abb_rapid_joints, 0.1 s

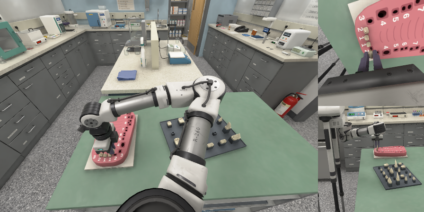R joints 35 105 -90 133 102 -80 7, 534 187 106, 0 0 -100, 100 0 0, 13. Torso joints 670. Base. Head -3 42. Camera 253 -5 608, 74 -5 -67, -6 -100 0
MoveAbsJ [35.0,105.5,-89.6,133.3,101.6,-79.8,7.1], vmax, fine, tool0;
g_MoveTo 12.8;
Set_torso [669.8];
Set_base [0.0,0.0,0.0];
Set_head [-3.5,42.0];

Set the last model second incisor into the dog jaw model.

MoveAbsJ [34.9,104.9,-90.6,133.5,100.4,-79.4,7.3], vmax, fine, tool0;
g_MoveTo 0.0;
Set_base [0.1,0.0,0.0];
Set_head [-3.4,42.0];
